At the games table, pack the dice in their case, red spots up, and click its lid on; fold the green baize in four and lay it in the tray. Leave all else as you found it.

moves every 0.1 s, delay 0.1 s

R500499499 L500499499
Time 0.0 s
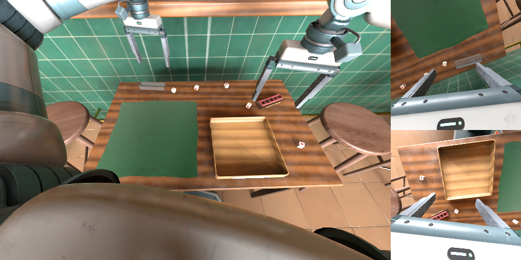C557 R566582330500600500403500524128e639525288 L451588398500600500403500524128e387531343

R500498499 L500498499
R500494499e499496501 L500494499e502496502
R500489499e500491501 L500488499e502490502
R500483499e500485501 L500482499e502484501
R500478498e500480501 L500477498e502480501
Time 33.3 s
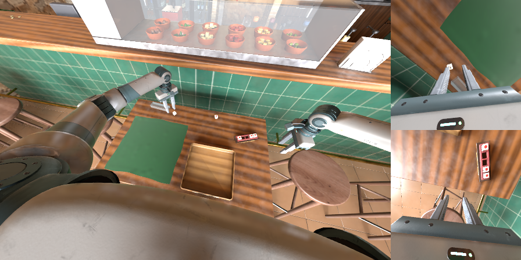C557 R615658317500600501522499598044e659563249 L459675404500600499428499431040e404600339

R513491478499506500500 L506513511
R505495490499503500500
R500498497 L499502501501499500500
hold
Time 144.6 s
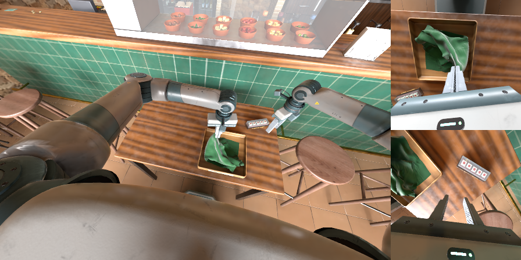C557 R599655347501600500583500556047e645575276 L525657341500600501403500524002e442583353

R436516491498471499500e475512532 L472493509499544500500e475481506
R431518490497469499500e470513535 L473497510499544500500e476482505
R430518491497468499500e466514538 L473502511500544500500e477486502
R431519490497468499500 L473504511500544500500e477489501
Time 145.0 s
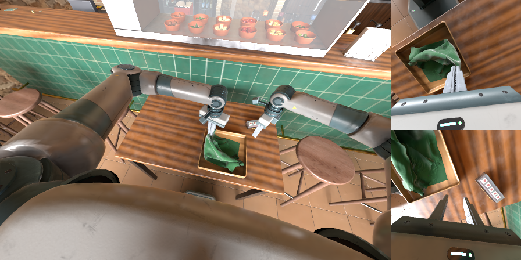C557 R576662345503600497557501582047e637580287 L516656345500600500428500569002e434577355

R440524491498472500500 L473505511500544500500e477488501
R453531492498478500500 L474505512500544500500
R471535495499487500500 L475505512500542500500
R485534497 L478505511500540500500
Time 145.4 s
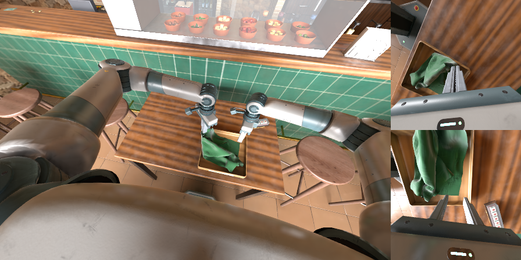C557 R562671343504600495537503593047e626586296 L509658349500600499466501594002e426573355

R495523498500498501500 L481504509501532500500
L487502506501524500500
L492501503
L496500500500506501500
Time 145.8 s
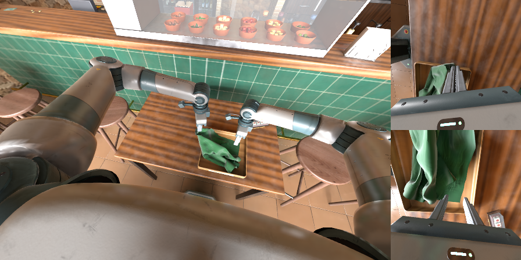C557 R561677342503600495535503594047e624590295 L504659352500600500497500600002e421572355

hold
hold
L500499499
hold
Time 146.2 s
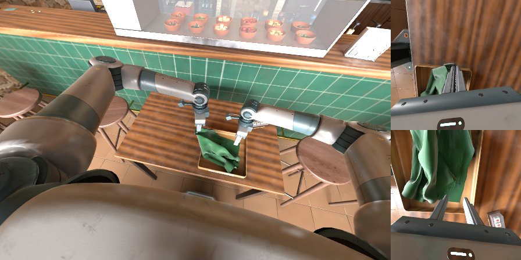C557 R561677342503600495535503594047e624590295 L503659352499600500498500600002e421571355

hold
hold
R501499499 L500499499
hold
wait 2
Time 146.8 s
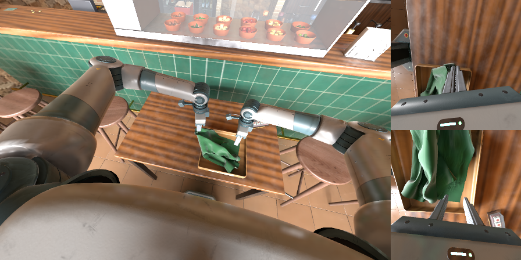C557 R561677342503600495535503594047e625589295 L503659352499600500498500600002e421571355

hold
R501507500500503499500
R502516500500506499500
R503526499500507500500
R503529499500506500500
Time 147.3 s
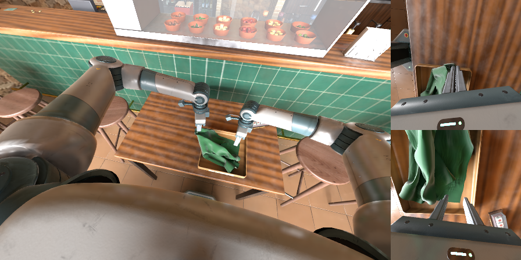C557 R562681343504600495540503592047e624592295 L504659352499600500498500600002e421571355

R502527499
R501522499
R499512498
R498505496501500500488
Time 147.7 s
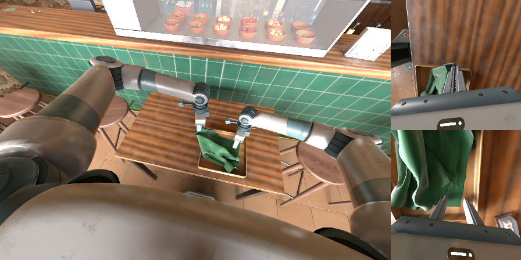C557 R562689343503600495543503590047e622596294 L503659352499600500498500600002e421571355

R497503493
R495503490499500500482
R496503490499500500500
R496503491499500500490
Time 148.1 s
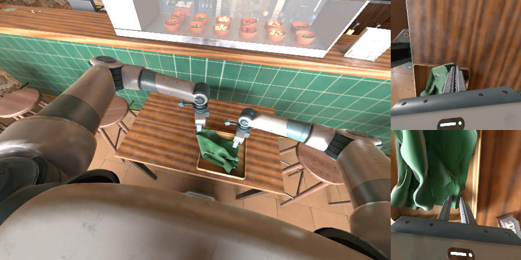C557 R561689341503600495543503590015e622597293 L504660352499600500498500600002e422572355

R496503490500500500490
R497503490500500500493 L500499499
R498503491500500499493
hold
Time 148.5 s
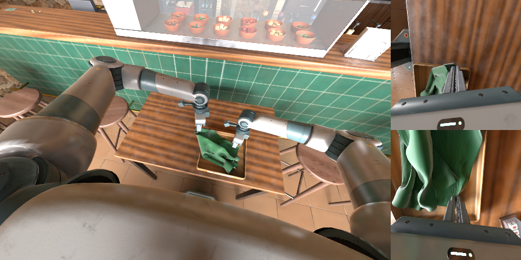C557 R560689339503600496543502590006e623597292 L504659352499600500498500600002e422572355

hold
hold
R500503497499499500500
hold
hold
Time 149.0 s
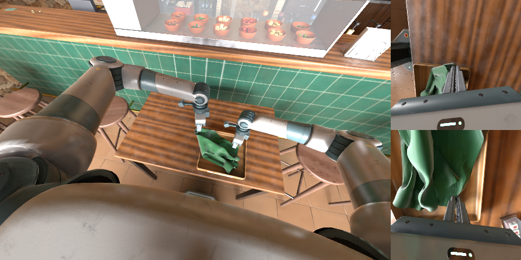C557 R560689339503600496542503591006e623597292 L504659352499600500498500600002e422572355

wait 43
R500502497
R500500497
R500493497
R500485498
R497473500500500500495
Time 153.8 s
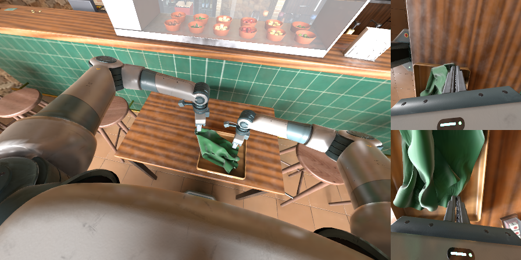C557 R560687338503600495542503591005e623596292 L504659352499600500498500600002e421571355

R495465500
R493464500
R494469500
R496480500
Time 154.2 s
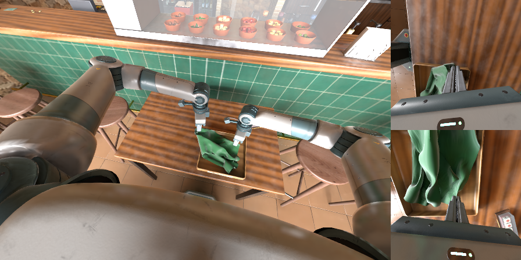C557 R558677338503600496542503591002e625591294 L504659352499600500498500600002e421571355

hold
hold
hold
hold
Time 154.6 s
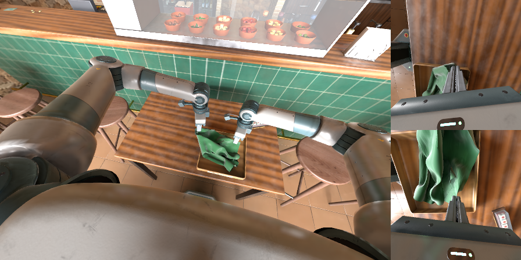C557 R558674338503600495542503591002e625590295 L504659352499600500498500600002e421571355

hold
hold
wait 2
R500486499500499500500 L496489500500502499500
R502472499501498500500 L492478502500503499500
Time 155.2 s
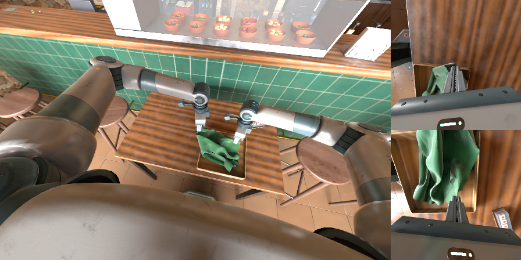C557 R558673338503600495542503591002e625590295 L503659352500600500499500600002e421571355

R503455500502496501500e511473503 L487464504500505500500
R504445500502495501500 L484456505500506500500
R505439501502494502500 L484451505500507500500
R506437501501494502500 L483450506500507500500e481467499
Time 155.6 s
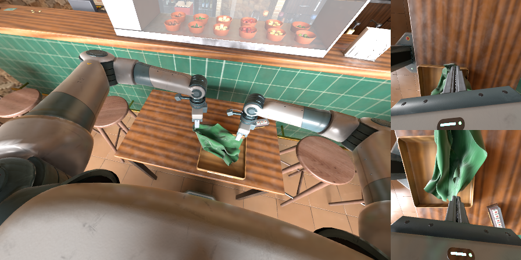C557 R559657339502600498537501593002e629580295 L499646354500600500505500600002e415563355

R505437502501495501500 L483449506500507500500e482467498
R505436502501495501500 L483448507500506500500e482467497
R503436503501495501500 L484448507500505500500e484469497
R502437503501496501500e503480503 L485447508500505501500e486469496
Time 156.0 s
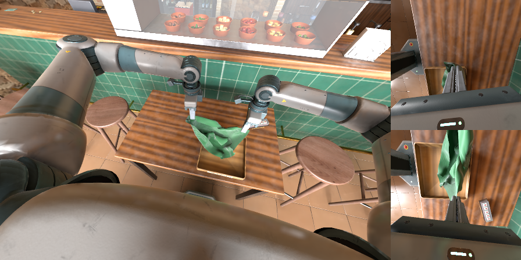C557 R561638340500600500532500595002e633568295 L494631356501600500512500599002e408552354

R501436505500496500500e500466507 L486446509500505501500e487469495
R501437505e497462509 L486446509500505501500
R501436507500497499500 L487445509500504500500
R500437507500497500500 L486445510500504500500
